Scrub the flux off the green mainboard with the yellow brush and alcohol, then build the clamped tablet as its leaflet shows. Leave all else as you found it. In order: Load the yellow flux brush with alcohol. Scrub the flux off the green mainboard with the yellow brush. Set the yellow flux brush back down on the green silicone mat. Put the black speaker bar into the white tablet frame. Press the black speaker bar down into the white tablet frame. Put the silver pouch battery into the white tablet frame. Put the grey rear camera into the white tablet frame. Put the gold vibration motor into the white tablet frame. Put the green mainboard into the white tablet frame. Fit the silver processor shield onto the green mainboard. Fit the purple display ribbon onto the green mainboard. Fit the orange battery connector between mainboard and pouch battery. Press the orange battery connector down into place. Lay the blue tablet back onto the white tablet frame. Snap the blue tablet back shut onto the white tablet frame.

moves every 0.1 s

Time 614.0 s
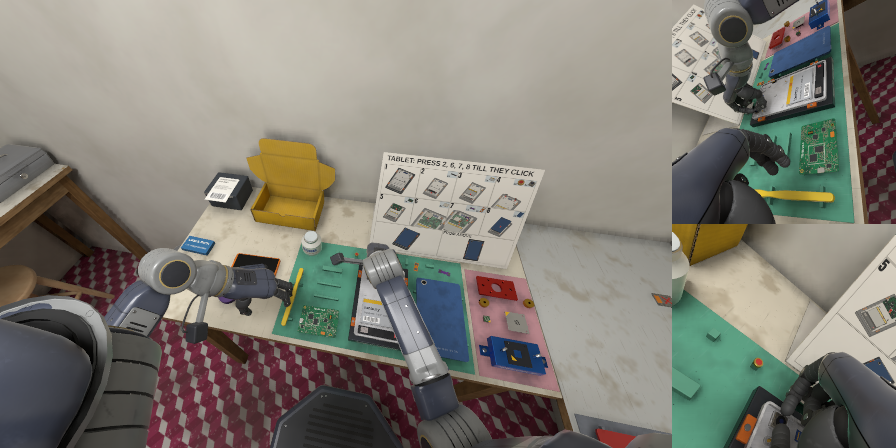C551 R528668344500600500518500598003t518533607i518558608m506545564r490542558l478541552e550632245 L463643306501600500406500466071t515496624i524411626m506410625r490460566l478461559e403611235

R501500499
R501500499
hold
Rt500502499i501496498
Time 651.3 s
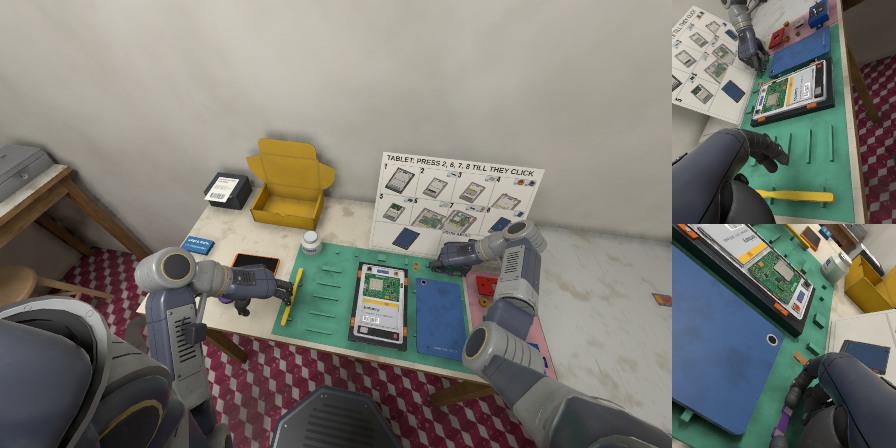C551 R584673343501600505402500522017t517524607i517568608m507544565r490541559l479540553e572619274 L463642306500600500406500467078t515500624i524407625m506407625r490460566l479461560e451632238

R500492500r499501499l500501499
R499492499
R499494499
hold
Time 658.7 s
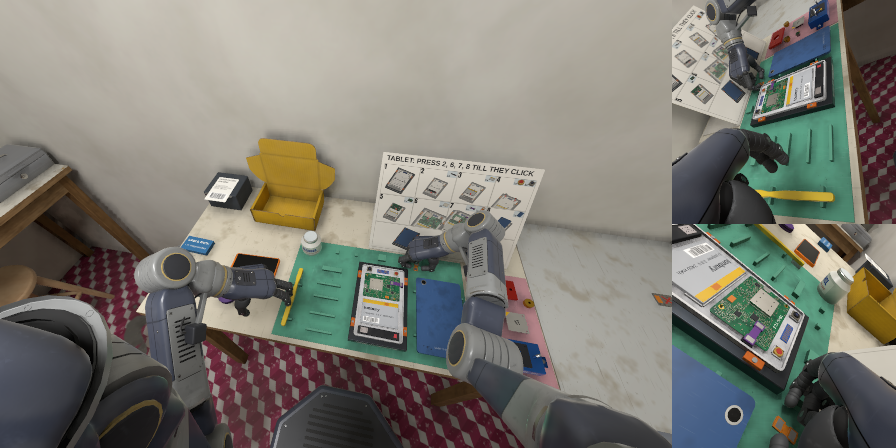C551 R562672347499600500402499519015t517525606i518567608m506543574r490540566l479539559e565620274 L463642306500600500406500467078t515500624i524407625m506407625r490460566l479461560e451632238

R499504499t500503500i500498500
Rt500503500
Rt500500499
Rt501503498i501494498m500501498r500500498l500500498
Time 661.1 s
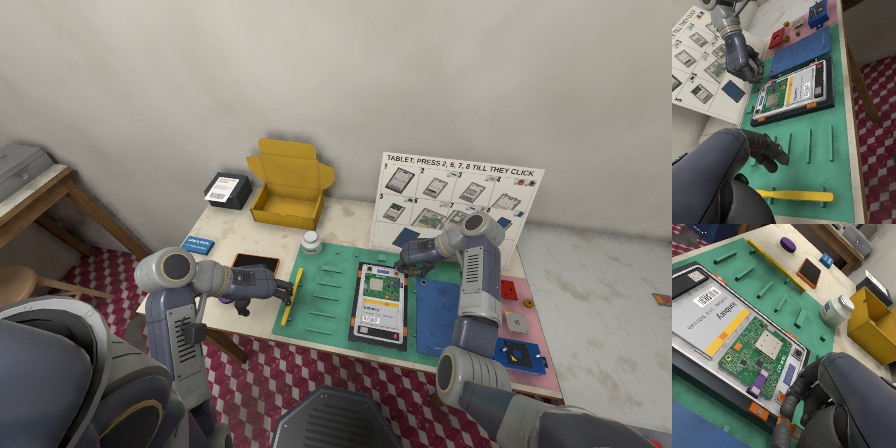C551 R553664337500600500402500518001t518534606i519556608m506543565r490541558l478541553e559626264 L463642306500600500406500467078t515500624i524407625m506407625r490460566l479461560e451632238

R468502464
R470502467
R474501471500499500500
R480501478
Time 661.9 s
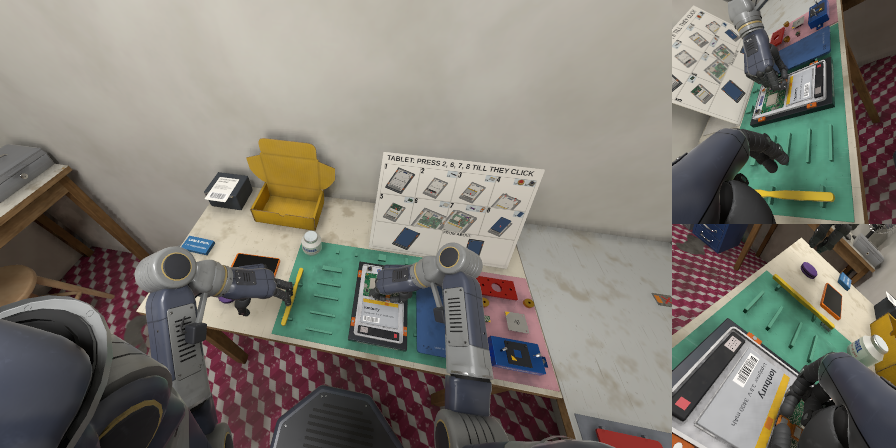C550 R536665319500600500402500517001t518534606i519556608m506544564r490542558l478541552e555632245 L463642306500600500406500467078t515500624i524407625m506407625r490460566l479461560e451632239

hold
hold
hold
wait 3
R501504499500499500500
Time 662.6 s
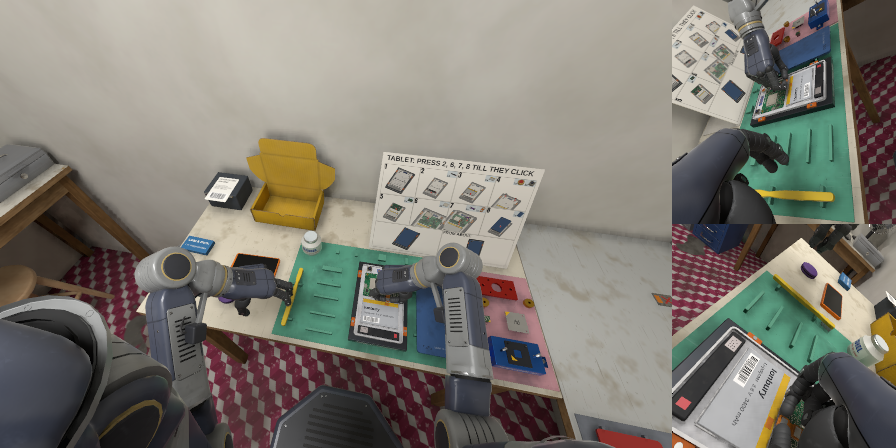C551 R536665319500600500402500517001t518534606i519556608m506544564r490542558l478541552e555632245 L463642306500600500406501467078t515500624i524407625m506407625r490460566l479461560e451632239

R501508498500497500500
R500508498
R500505499
R500502499
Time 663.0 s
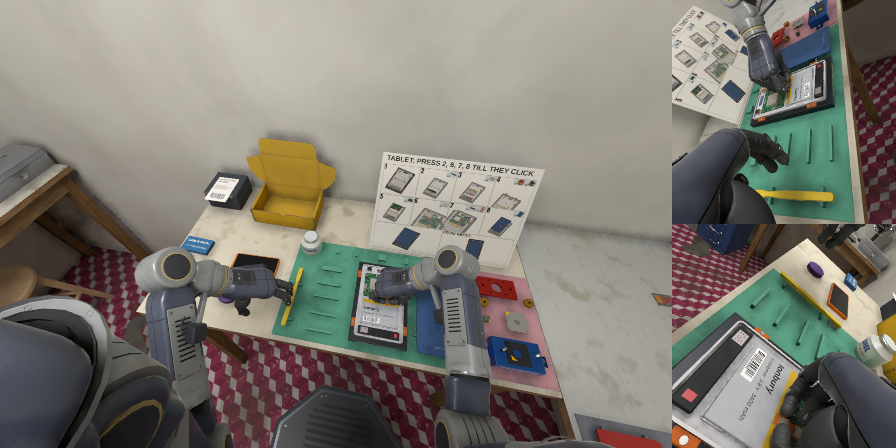C551 R536668318500600500401500515001t518534606i519556608m506544564r490542558l478541552e556632245 L463642306500600500406501467078t515500624i524407625m506407625r490460566l479461560e451632239

R500501499
hold
hold
Rt500502499i500498499
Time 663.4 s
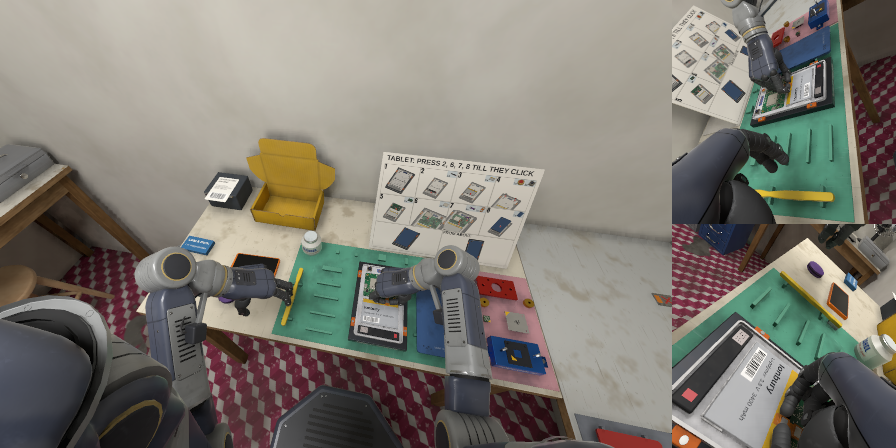C550 R536668319500600500401500515001t518534606i519556608m506544564r490542558l478541552e556632245 L463642306500600500406501467078t515500624i524407625m506407625r490460566l479461560e451632239

Rt500500501i500499500
Rt500498500i500502500
Rt500497500i500503500
Rt500495500i500505500
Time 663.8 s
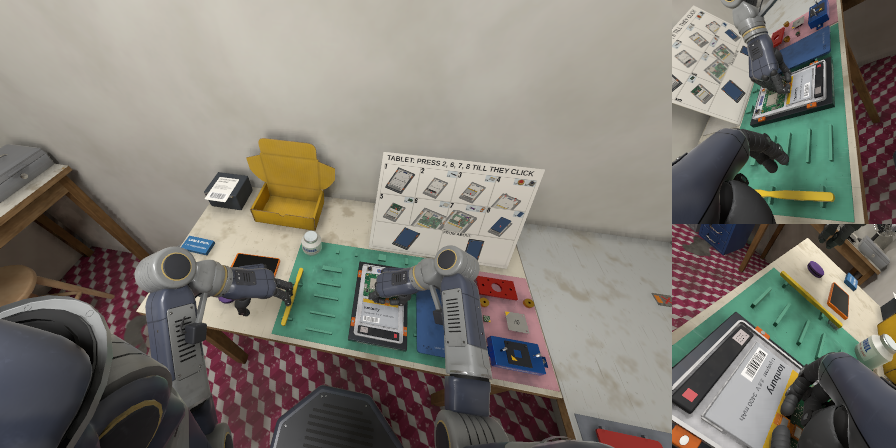C551 R536668318500600500401500515004t518532606i519558608m506544564r490542558l478541552e556632245 L463642306500600500406501467078t515500624i524407625m506407625r490460566l479461560e451632239

Rt500497500i499505500
Rt500499500
Ri500503501
Ri500501501
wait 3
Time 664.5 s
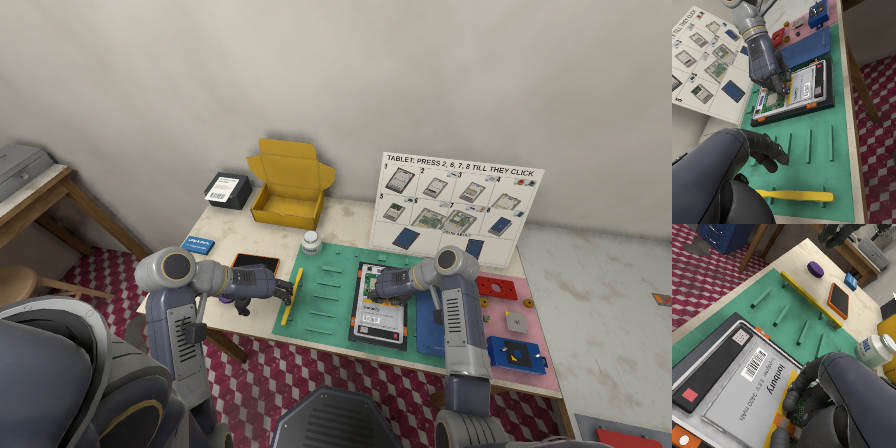C550 R536668319500600500401500515008t518530606i518562608m506544564r490542558l478541552e556632245 L463642306500600500406501467078t515500624i524407625m506407625r490460566l479461560e451632239

R499498500500500501500
R498495502500500502500
R497494504501500504500i500501500m500500502r500500502l500500502
R495495506501500507500i500501499m500499505r500499504l500499504
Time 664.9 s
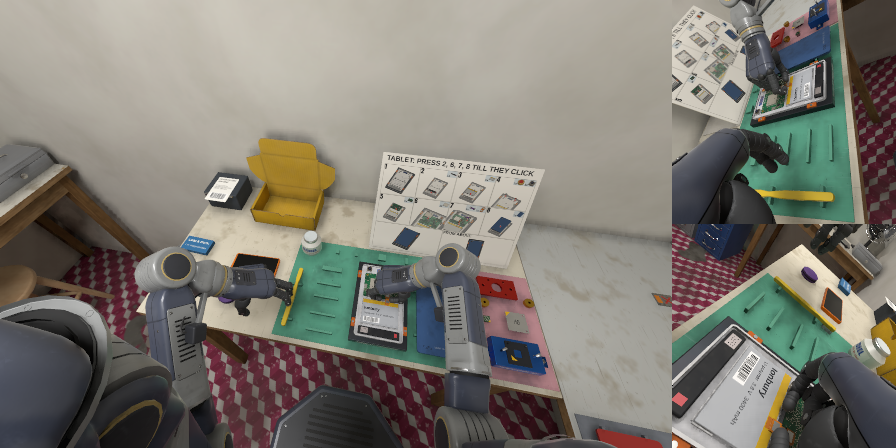C551 R535666320495600501401495515009t518530606i518563608m506544566r490542559l478541553e555632246 L463642306500600500406501467078t515500624i524407625m506407625r490460566l479461560e451632239

R495498506501500507500m500499507
R497501504501500504500i499500500m500500506r500500504l501498504
R499503501m500500504r500501503
R500504499m500500503r500500502l501499503
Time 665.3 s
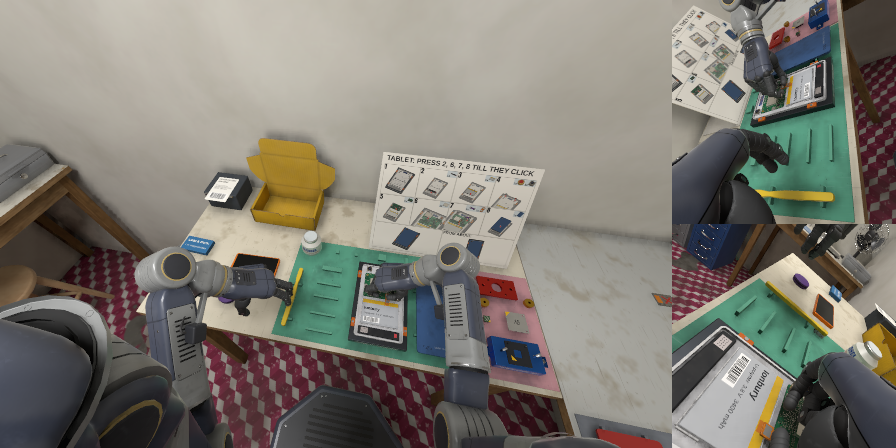C551 R534667322490599501402490515009t518530606i518564608m506543573r490541564l479539558e555632247 L463642306500600500406501467078t515500624i524407625m506407625r490460566l479461560e451632239

R500504499r500500502
R500504499
Rt500500501r500499501
Rr500499501
R499502499
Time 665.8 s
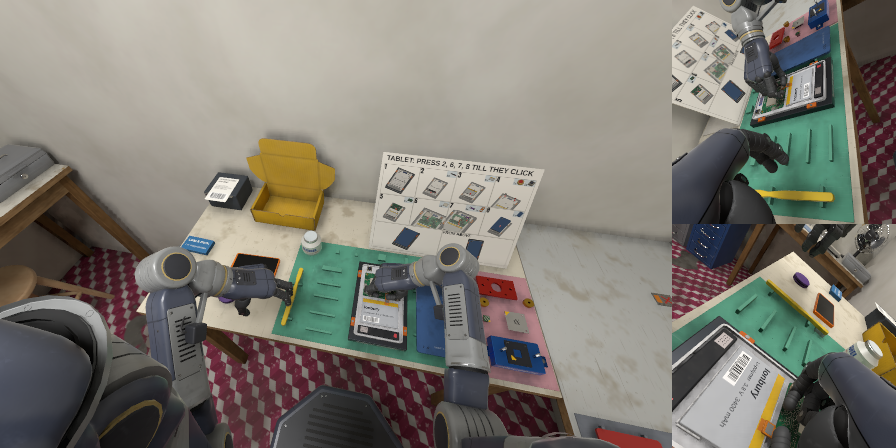C550 R534667322490599502402490515007t518531605i518564608m506543574r490540566l479539559e555632248 L463642306500600500406500467078t515500624i524407625m506407625r490460566l479461560e451632239

R499500498500500499500t500499502
R499495498499500497500
R500489498499500494500
R503486498499500493500
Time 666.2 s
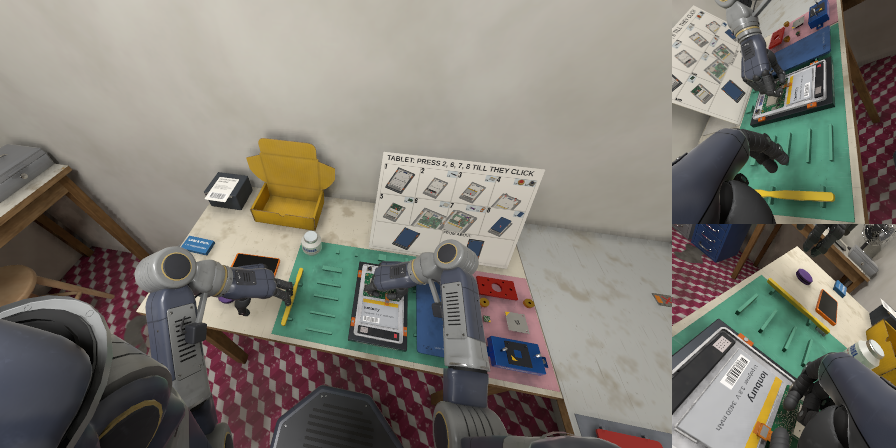C551 R534665322495600501401495515008t518530607i518564608m506543574r490540566l479539559e555631248 L463642306500600500406500467078t515500624i524407625m506407625r490460566l479461560e451632239

R509488496499500495500
R520491492t500500499
R533492488500501500500
R542493485
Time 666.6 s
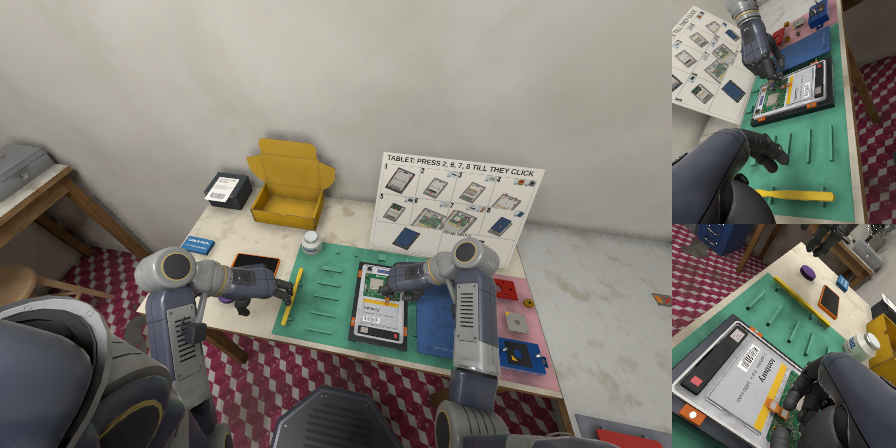C551 R545660318499600500401499516008t518530606i518564608m506543574r490540566l479539559e556632247 L463642306501600500406501467078t515500624i524407625m506407625r490460566l479461560e451632239

R547492483500501500500
R545492485
R537494487
R530495490500500500500
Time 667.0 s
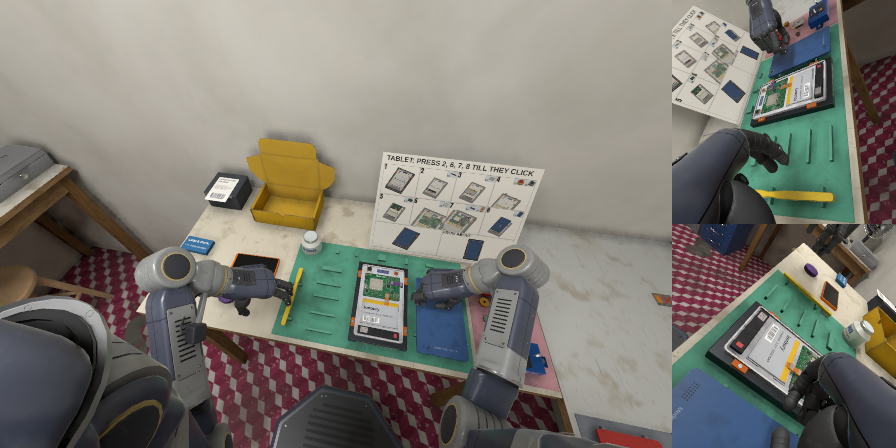C550 R563658312499600501401499517008t518530606i518564608m506543574r490540566l479539559e558631248 L463642306500600500406501467078t515500624i524407625m506407625r490460566l479461560e451632239

R526495491500501500500e514499501
R522496492e522499495
R515498494e519499495
R506499497499500500500e509499498
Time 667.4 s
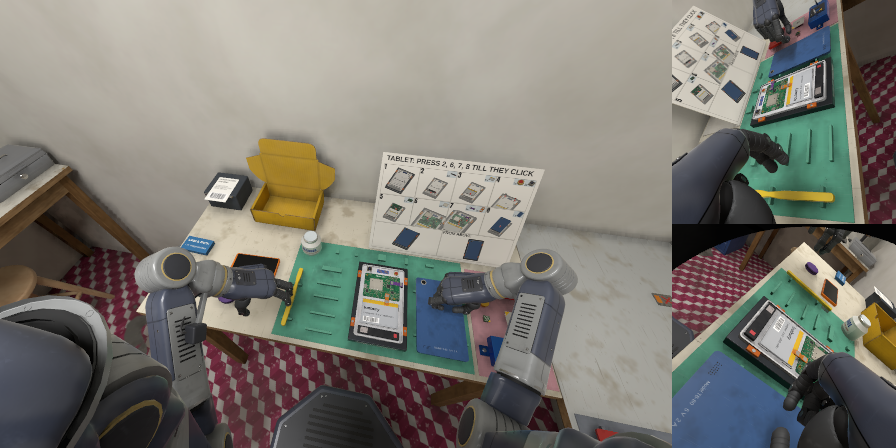C550 R571656310499600501402499518008t518530606i518564608m506543574r490540566l479539559e565631247 L463642306500600500406501467078t515500624i524407625m506407625r490460566l479461560e451632239

R501499499
hold
hold
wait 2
Rt500495506i499508504m500501505r500500501
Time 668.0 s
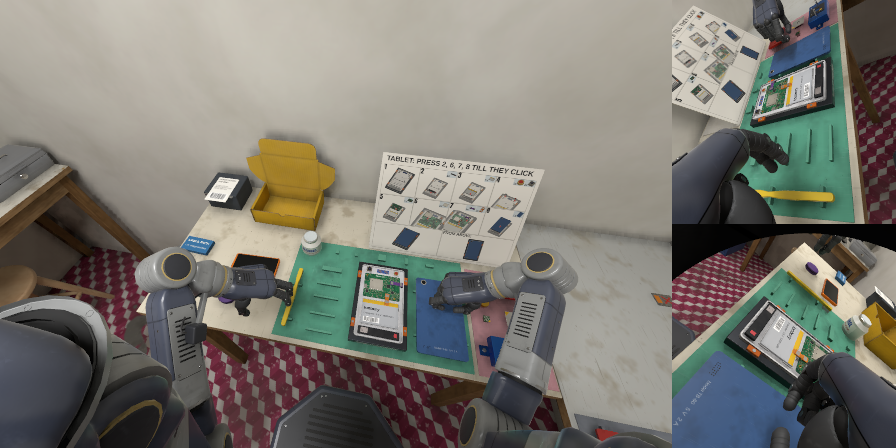C550 R571656309499600500402499518008t518530606i518564608m506543574r490540566l479539559e566631247 L463642306500600500406500467078t515500624i524407625m506407625r490460566l479461560e451632239

Rt500476515i497526509m498512524r500499512l500499505
Rt499452512i499549505m497546540r497523541l499506529
Rt495444497i503550497m498576530r497567545l494539545
Rt495459488i506537491m500573508r496583526l490580523
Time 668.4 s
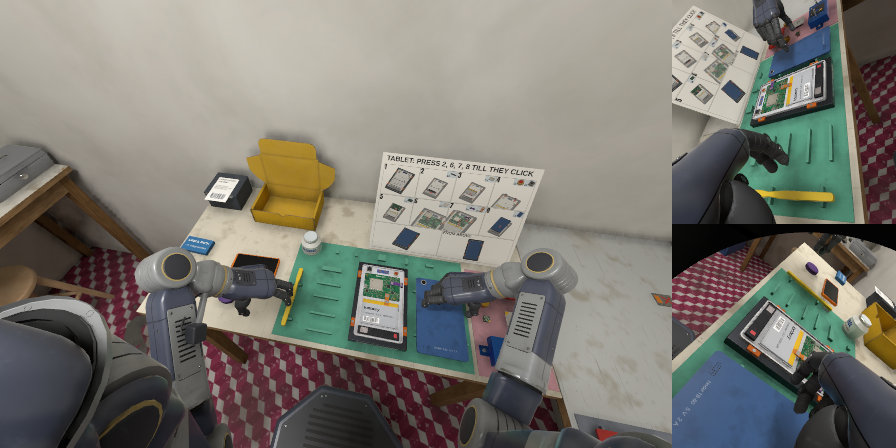C551 R571656309499600500402499518096t516485621i516610616m503585616r487562608l478546590e566631247 L463642306500600500406500467078t515500624i524407625m506407625r490460566l479461560e451632239

Rt497479487i505519491r500561501l490576498
Rt501493493m500517493r502526492l494547479
Rt502497496r501513492l500515486
R500501499t502503502i500497503m500497503r500501502l504499501
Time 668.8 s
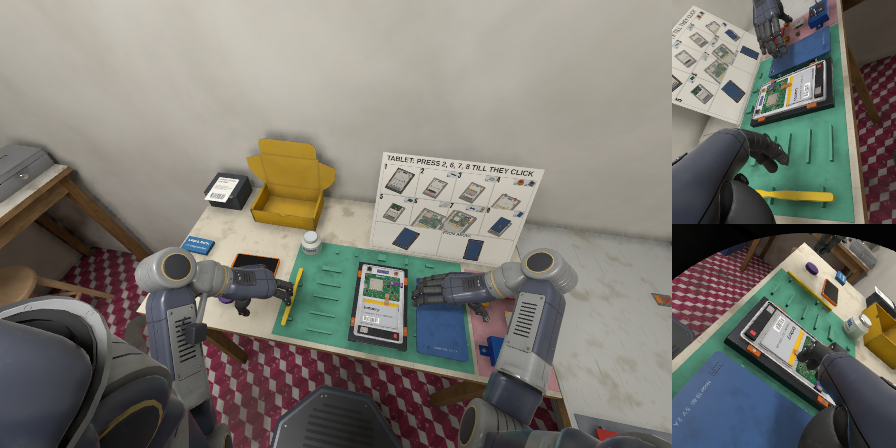C551 R571656309499600500402499517096t515464607i521629607m504630608r488625608l468623586e566631247 L463642306500600500406500467078t515500624i524407625m506407625r490460566l479461560e451632239

R500508499t501504504i500496504m500495504r500499503
R499517499t500504504i500496504m500495504
R499521499t500505504i500495504m500496504r500497502
R499522500501500500500i500496504m500497504
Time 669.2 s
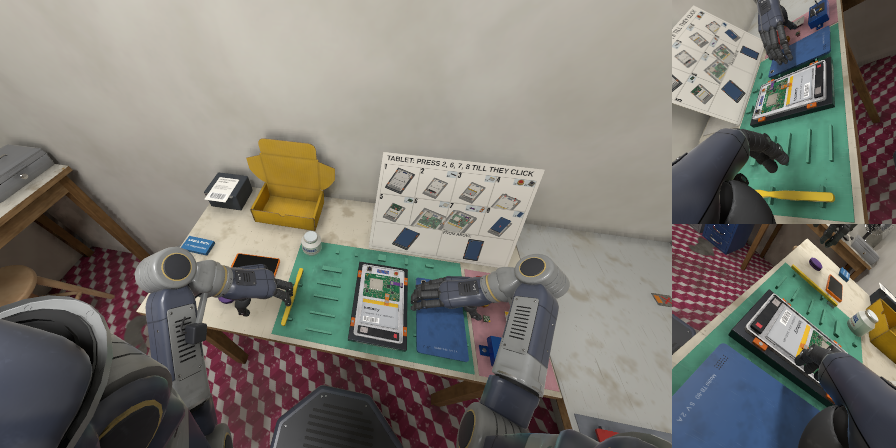C550 R571663309499600500402499517096t515469612i521624612m504624613r487623611l471619591e565632245 L463642306500600500406500467078t515500624i524407625m506407625r490460566l479461560e451632239

R500518500t500503502m500497502r500499501
R500512499i500498501m500499500
R500508499i500499500m500499500
R500507499
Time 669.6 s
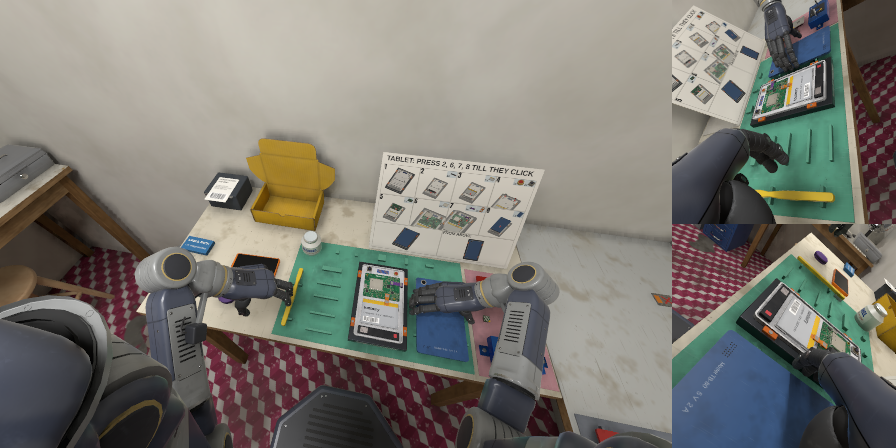C550 R571669310499600500402499518096t515472614i521621614m504622615r487623612l471619591e564632244 L463642306500600500406500467078t515500624i524407625m506407625r490460566l479461560e451632239

hold
hold
hold
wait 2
R499499500
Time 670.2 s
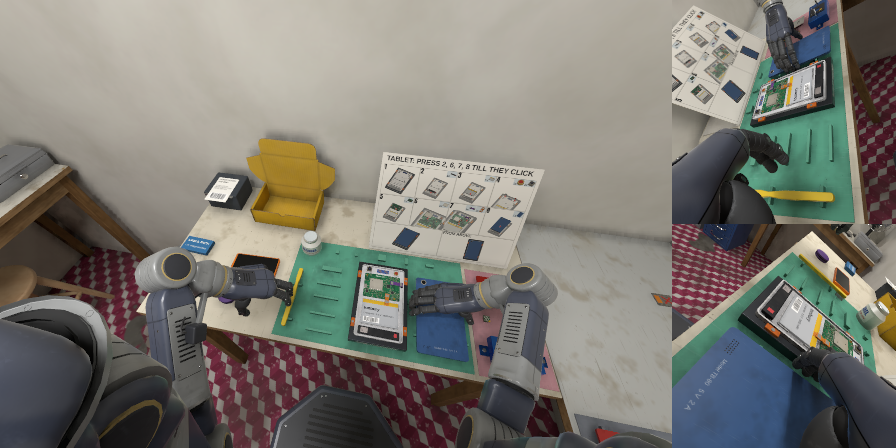C550 R571670309499600500402499518096t515472614i521621614m504622615r487623612l471619591e564632243 L463642306500600500406500467078t515500624i524407625m506407625r490460566l479461560e451632239

hold
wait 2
Rt500505503i500496503m500496503r500494504l500495505
hold
Ri500495504m500495504r500494504l500495504
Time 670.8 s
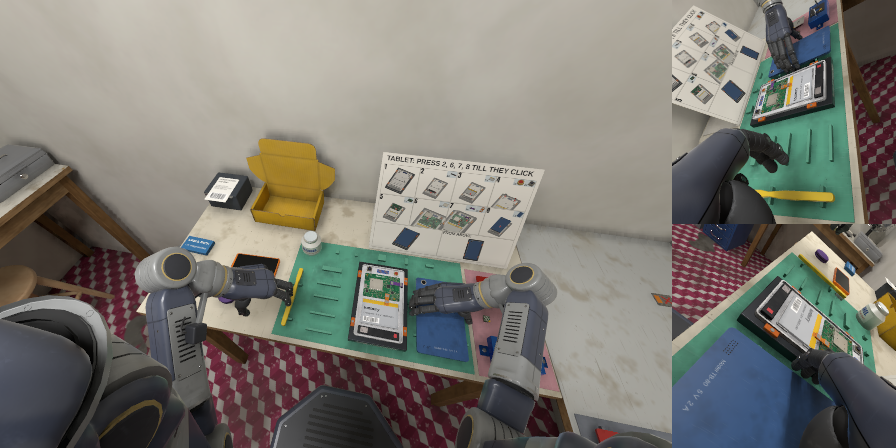C550 R571670310499600500402499518096t515475616i521618616m504619618r487618615l471615594e564632244 L463642306500600500406500467078t515500624i524407625m506407625r490460566l479461560e451632239

Ri500495503m500495503r500495503l501495504
Rt500501501i500495503m500495503r500495503l500495504
Rt500502501i500494503m500495503r500495503l500495504
Rt500503502i501500500m500496503r500496503l500496503
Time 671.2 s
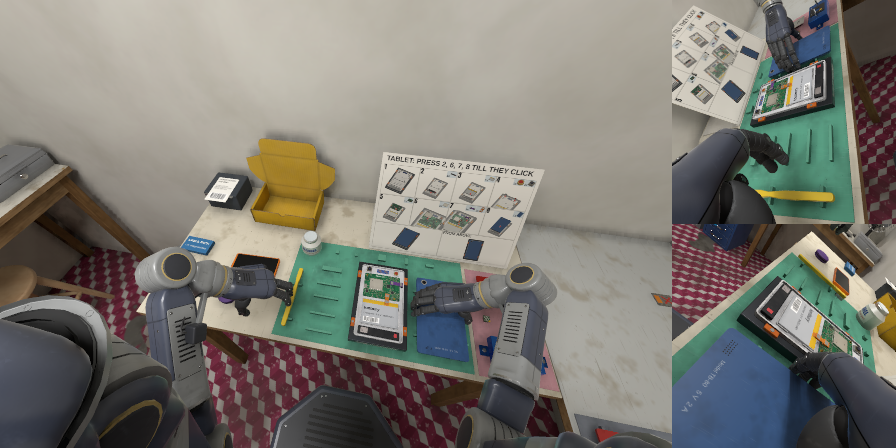C550 R571670310499600500402499518096t515477617i521613620m504613621r488613618l472609599e564632244 L463642306500600500406500467078t515500624i524407625m506407625r490460566l479461560e451632239

R500500499t500499499m500495503r500501500l500493504
Rt500503501i500498501m500499500r500499500l500498501
Rt500508503i500495502m500499499r500497501
Rt500514505i499493503m500497500r500497501l500502499
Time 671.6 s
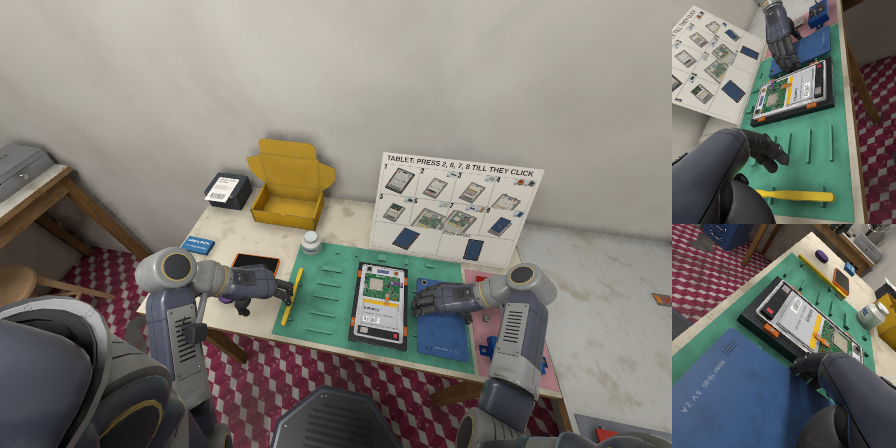C550 R571670310499600500402499518096t515478618i521613620m504613622r487612619l472605602e564632244 L463642306500600500406500467078t515500624i524407625m506407625r490460566l479461560e451632239

Ri500493503m500496501
R499497499i500492503m500495501r500496501
R499493499t499510503m500494501
R499487499t498509502
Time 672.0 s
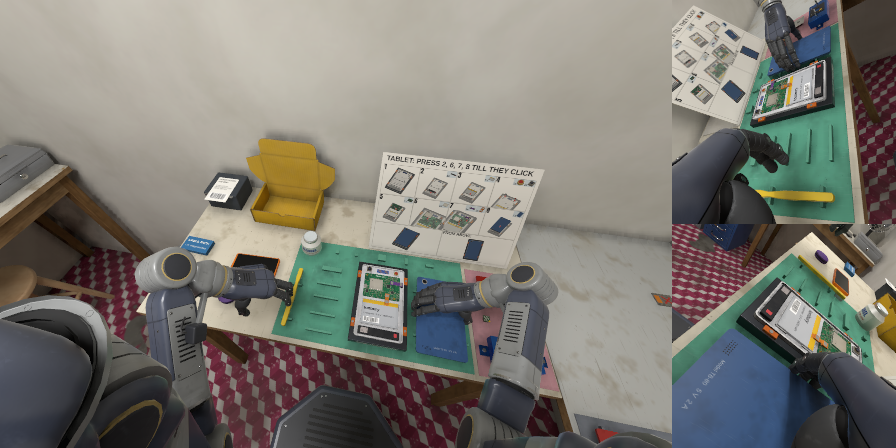C551 R571669310499600500402499517096t517481619i521614620m504613622r487613619l472606601e564632244 L463642306500600500406500467078t515500624i524407625m506407625r490460566l479461560e451632239

R498480499t497509502
R493479501
R483485504
R472492507
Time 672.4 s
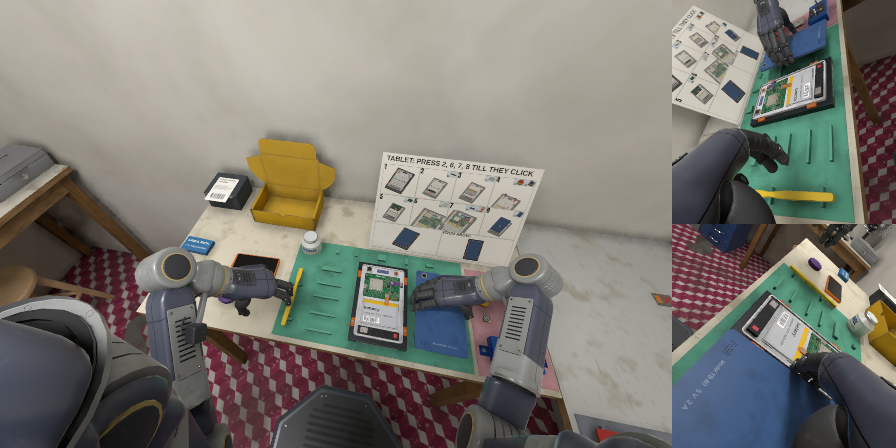C550 R567661311499600501402499518096t517481619i521614620m504613622r487613619l472606601e564632245 L463642306500600500406500467078t515500624i524407625m506407625r490460566l479461560e451632239

R462498509t496509502i500491503m501494501
R456501510
R453501510500500499500
R455501510
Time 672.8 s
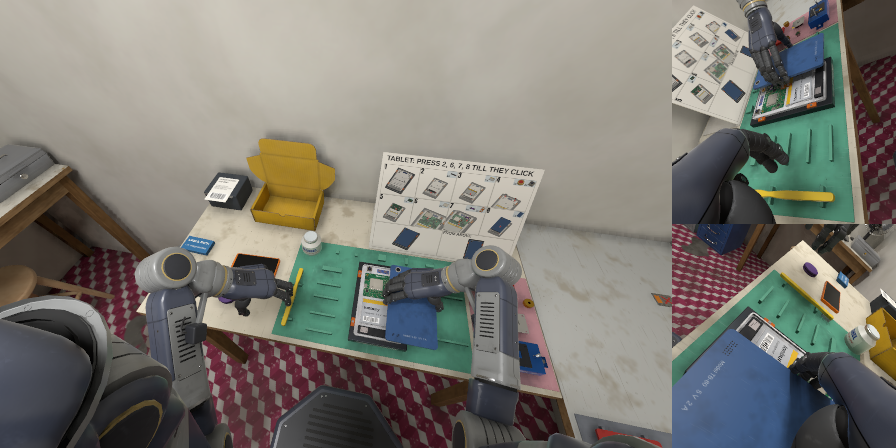C551 R549661315500600500402500517096t516481619i521614620m504613622r487613618l472606601e562632244 L463642306500600500406500467078t515500624i524407625m506407625r490460566l479461560e451632239

R459501509
R467501508t496508502r501495502
R476500505
R486500503
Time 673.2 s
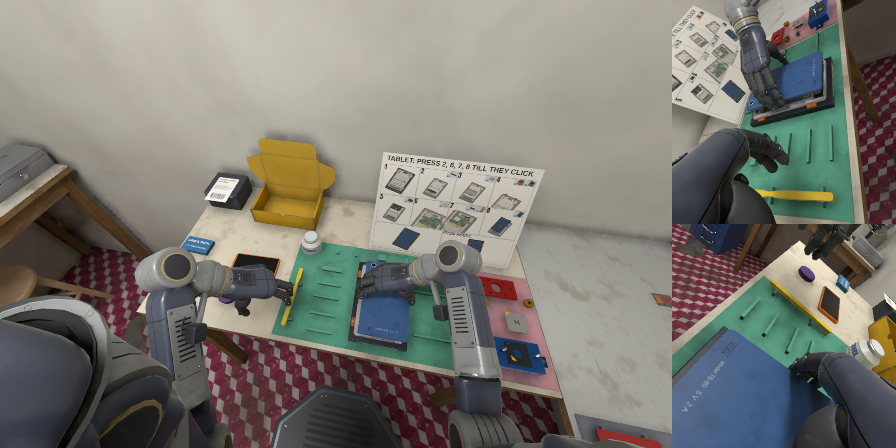C551 R534662319500600500402500518096t515481619i521613620m504613622r488613619l472606601e561632245 L463642306500600500406500467078t515500624i524407625m506407625r490460566l479461560e451632239

hold
R499499499
Rt499507502r500494502
hold
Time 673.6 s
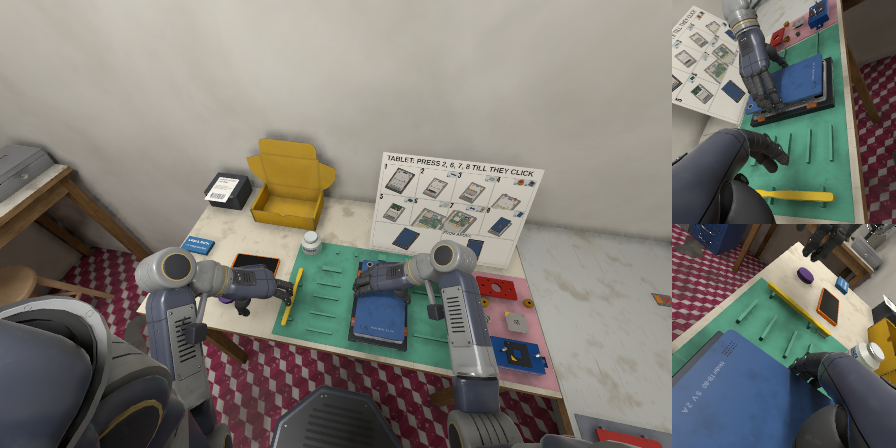C551 R532662319500600500402500518096t514481619i521613620m504613622r488613619l472606601e561632245 L463642306500600500406501467078t515500624i524407625m506407625r490460566l479461560e451632239

R501502499499500500500
R502508500498500500500
R501510500498500500500
R501507499
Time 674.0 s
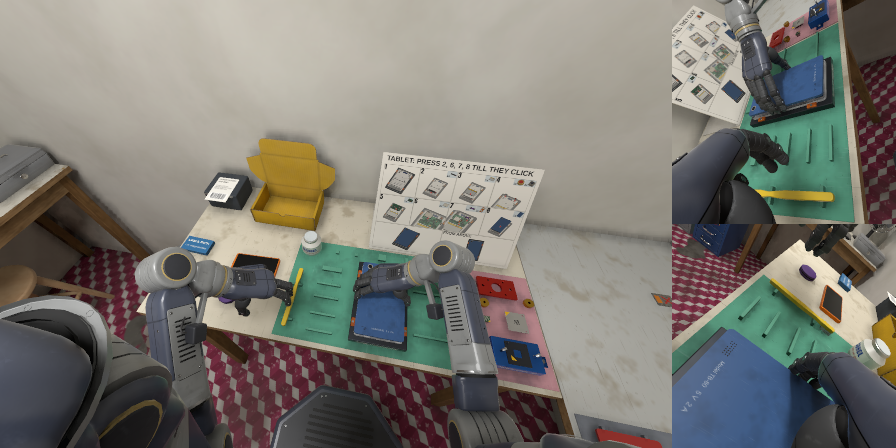C551 R533665319500600498402500518096t515480619i521613620m504613622r488612619l472606601e561632246 L463642306500600500406501467078t515500624i524407625m506407625r490460566l479461560e451632239

R500504499
hold
hold
hold
Rt499503501i500496502m500497501r500497501
